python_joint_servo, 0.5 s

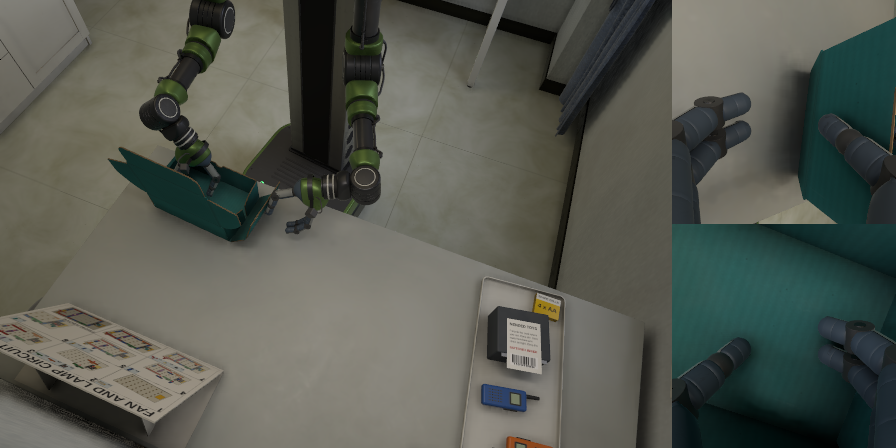R joints -15 7 86 41 -84 66, 541 -19 802, 36 14 -92, 49 -87 6, 50, tips 0 -34 146, 12 33 147, -12 33 147. L joints 31 -2 90 82 -91 66, 524 247 862, 54 -48 -69, 11 -78 62, 50, tips 0 35 145, 12 -32 146, -12 -32 146. Torso joints 656. Base. Camera 995 627 1904, -44 -21 -87, -50 87 4
right.servo_j([-0.258, 0.128, 1.497, 0.714, -1.475, 1.149])
right.gripper.move(0.050)
right.move_thumb(0.000, -0.034, 0.146)
right.move_index(0.012, 0.033, 0.147)
right.move_middle(-0.012, 0.033, 0.147)
left.servo_j([0.536, -0.030, 1.564, 1.437, -1.591, 1.148])
left.gripper.move(0.050)
left.move_thumb(0.000, 0.035, 0.145)
left.move_index(0.012, -0.032, 0.146)
left.move_middle(-0.012, -0.032, 0.146)
torso.move(0.656)
base.move(0.000, 0.000, 0.000)

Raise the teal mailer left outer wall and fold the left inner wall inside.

right.servo_j([-0.273, 0.126, 1.469, 0.686, -1.440, 1.146])
right.gripper.move(0.062)
right.move_thumb(0.000, -0.045, 0.148)
right.move_middle(-0.012, 0.034, 0.147)
left.servo_j([0.456, 0.010, 1.421, 1.691, -1.618, 1.183])
left.gripper.move(0.032)
left.move_thumb(0.000, 0.031, 0.146)
left.move_index(0.012, -0.029, 0.147)
left.move_middle(-0.012, -0.029, 0.146)
torso.move(0.655)
